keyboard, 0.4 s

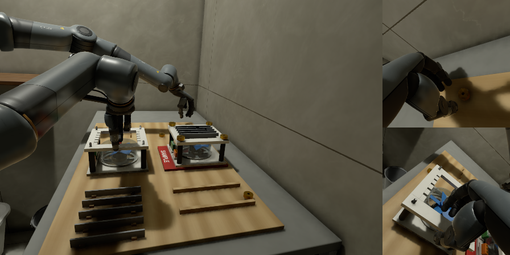R -195 241 577, -1 100 4, -27 -5 96, 39, tips 16 19 123, 26 74 124, 6 75 125, -13 41 63. L -10 280 1066, 0 100 0, -71 0 -71, 30, tips 17 -24 124, 26 -70 124, 6 -70 124, -13 -41 66. Base. Camera 1171, 2 31 95, 100 -7 0

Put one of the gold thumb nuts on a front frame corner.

R> d32 r32 s55 k1 e13 x1 thumb 0 2 0 ring 0 0 1 L> x1
